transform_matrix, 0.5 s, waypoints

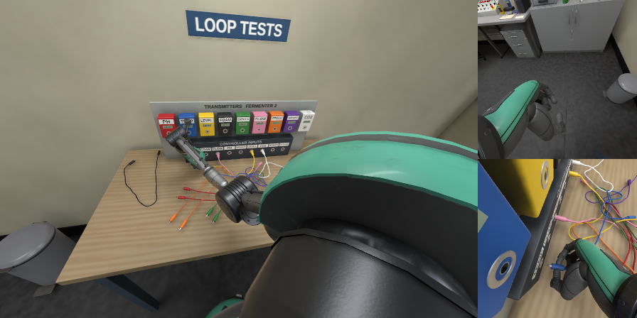R 608 -412 39, 57 -3 -82, -65 -62 -43, 1, tips 17 35 106, 19 57 108, 6 45 62, -10 43 56, -22 42 51. L 422 420 175, 37 -26 -89, -25 -95 18, 9, tips 17 -30 107, 18 -65 107, 7 -43 74, -10 -40 66, -21 -39 59. Base. Head -52 37. Camera 88 -68 558, 45 -63 -64, -78 -62 6
right matrix: 0.500 -0.655 0.567 0.608 -0.780 -0.625 -0.034 -0.412 0.376 -0.425 -0.823 0.039; gripper: 0.001; thumb: 0.017 0.035 0.106; index: 0.019 0.057 0.108; middle: 0.006 0.045 0.062; ring: -0.010 0.043 0.056; little: -0.022 0.042 0.051
left matrix: 0.894 -0.252 0.370 0.422 -0.159 -0.951 -0.264 0.420 0.419 0.177 -0.891 0.175; gripper: 0.009; thumb: 0.017 -0.030 0.107; index: 0.018 -0.065 0.107; middle: 0.007 -0.043 0.074; ring: -0.010 -0.040 0.066; little: -0.021 -0.039 0.059
base: 0.000 0.000 0.000
head: -0.900 0.644

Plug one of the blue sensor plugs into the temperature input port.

right matrix: 0.408 -0.720 0.561 0.614 -0.825 -0.554 -0.111 -0.416 0.390 -0.418 -0.820 0.036; gripper: 0.000; thumb: 0.019 0.044 0.101; index: 0.021 0.048 0.103; little: -0.021 0.041 0.051
left gripper: 0.010; index: 0.018 -0.065 0.108; middle: 0.007 -0.044 0.073; ring: -0.010 -0.041 0.066
head: -0.899 0.644
